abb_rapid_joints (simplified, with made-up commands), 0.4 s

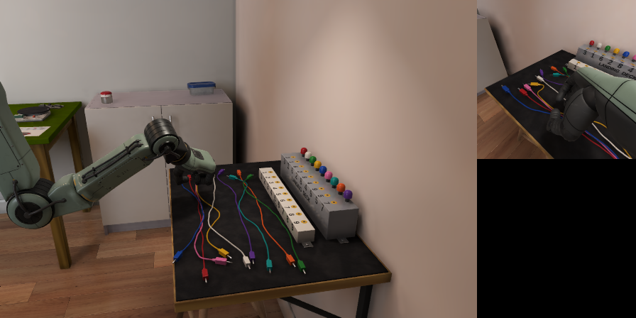R joints 3 7 115 32 -90 0, 560 126 50, -13 43 -89, 97 26 -1, 9, tips 22 36 128, 24 77 130, 8 53 90, -13 48 80. Torso joints 538. Base. Camera 443 -872 529, 24 90 -38, 97 -25 0
MoveAbsJ [3.2,6.9,115.0,31.9,-90.0,0.2], v10, fine, tool0;
g_MoveTo 9.4;
Set_thumb [22.3,36.1,128.4];
Set_index [23.9,76.7,130.1];
Set_middle [7.9,52.6,90.0];
Set_ring [-13.4,48.3,80.3];
Set_torso [537.6];
Set_base [0.0,0.0,0.0];

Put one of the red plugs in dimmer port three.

MoveAbsJ [-2.8,7.5,111.1,32.2,-84.3,3.5], v150, fine, tool0;
g_MoveTo 9.6;
Set_thumb [22.5,35.3,128.5];
Set_index [23.7,76.1,129.8];
Set_middle [7.1,52.6,89.5];
Set_ring [-13.3,48.3,80.5];
